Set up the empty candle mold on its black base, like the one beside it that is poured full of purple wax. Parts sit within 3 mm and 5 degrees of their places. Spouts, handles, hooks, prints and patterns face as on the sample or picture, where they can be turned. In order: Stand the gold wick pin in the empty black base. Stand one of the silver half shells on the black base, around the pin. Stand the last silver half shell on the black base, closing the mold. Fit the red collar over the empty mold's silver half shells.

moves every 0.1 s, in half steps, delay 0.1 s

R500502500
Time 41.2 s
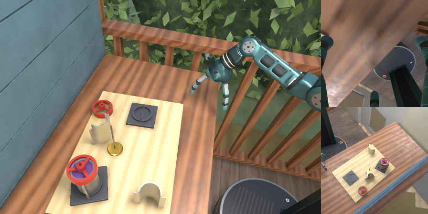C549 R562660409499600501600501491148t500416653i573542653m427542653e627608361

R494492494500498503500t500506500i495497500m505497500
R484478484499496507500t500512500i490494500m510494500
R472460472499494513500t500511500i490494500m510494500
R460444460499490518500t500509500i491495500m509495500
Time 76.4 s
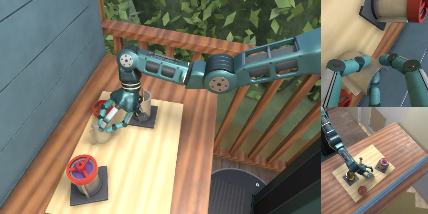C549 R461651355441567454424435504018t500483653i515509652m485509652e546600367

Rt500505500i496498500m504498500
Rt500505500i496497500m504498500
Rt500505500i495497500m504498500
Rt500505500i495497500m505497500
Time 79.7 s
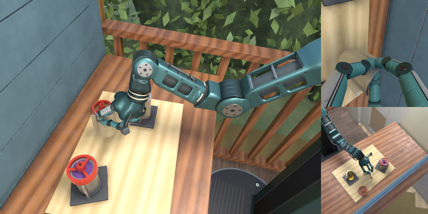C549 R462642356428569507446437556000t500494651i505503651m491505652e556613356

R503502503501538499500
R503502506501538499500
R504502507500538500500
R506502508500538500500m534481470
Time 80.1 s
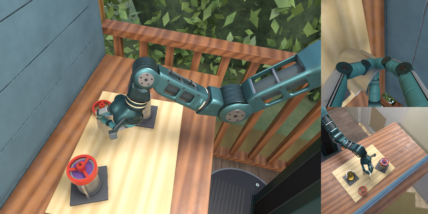C549 R462642358433569528463437569000t500494651i505503651m491505652e556614352

R504500510501538499500m534481470
R504500513501538499500m534481470
R506500514500538500500m534481470
R507500516499538499500m534481470
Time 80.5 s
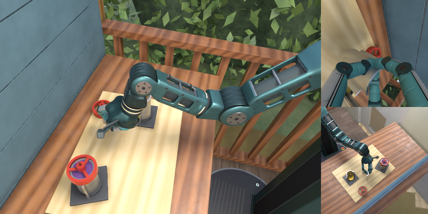C549 R464642360444570546484437576000t500494651i505503651m491505652e555613349

R509500517499538499500m534481470
R509500520501538499500m534481470
R510502521501538499500m534481470
R509500523500538500500m534481470
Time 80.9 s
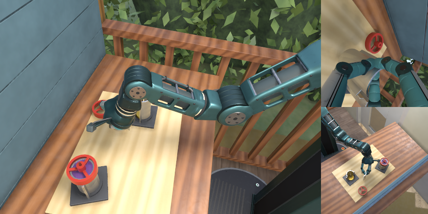C549 R466642365460570559506437578000t500494651i505503651m491505652e553611348

R511500525500538500500m534481470
R510500527501538499500m534481470
R510500530500538497500m534481470
R513500533499538499500m534481470
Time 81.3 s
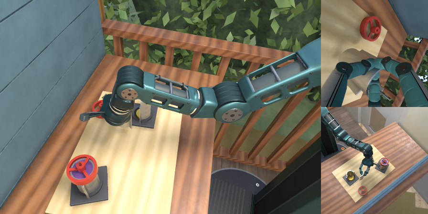C549 R468642371479570568527437573000t500494651i505503651m491505652e550607347

R513500533500536500500m534481470
R513500533500536500500m534481470
R513500533501538499500m534481470
R513500533501538499500m534481470
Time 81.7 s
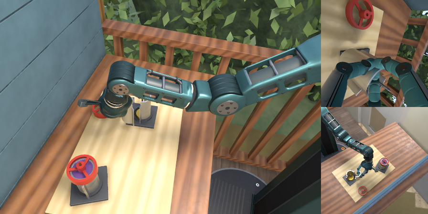C549 R472642378500571571546437563000t500494651i505503651m491505652e546602349

R514500534500538500500m534481470
R514500534499538499500m534481470
R511500534499536499500m534481470
R513500533501536499500m534481470
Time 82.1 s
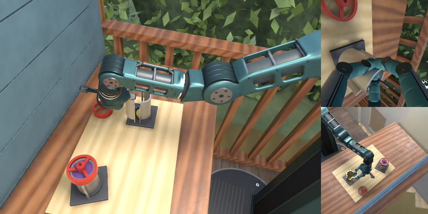C549 R475642385521571568561437547000t500494651i505503651m491505652e541595352

R514502528500530500500m534481470
R516504521500524500500m534481470
R520510511500514500500m534481470
R524512501500506500500m534481470
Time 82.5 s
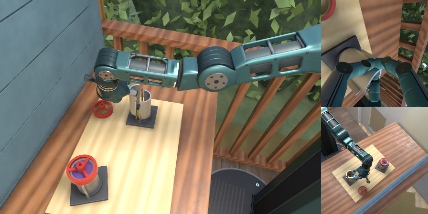C549 R479642391535570562569436533000t500494651i505503651m491505652e537587356

R518510499m534481470
Rm534481470
Rm534481470
Rm534481470
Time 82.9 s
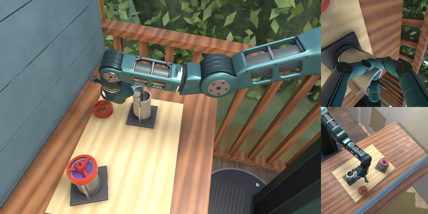C549 R482643390535570562570436532000t500494651i505503651m491505652e540592356

Rm534481470
Rm534481470
R501504499m534481470
R503510497500502500500m534481470
R503516497m534481470
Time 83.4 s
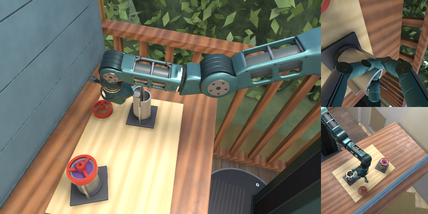C549 R482644390535570562570436532000t500494651i505503651m491505652e540592356

R501516499m534481470
R500514500m534481470
R500512500499500501500m534481470
R500510500m534481470
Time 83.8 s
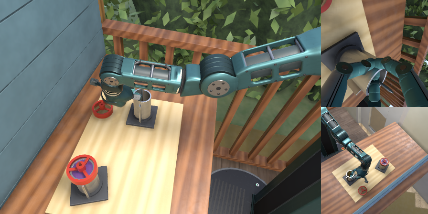C549 R482647390536570561570436532000t500494651i505503651m491505652e540592356

R501512501m534481470
R500510500m534481470
Rm534481470
Rm534481470
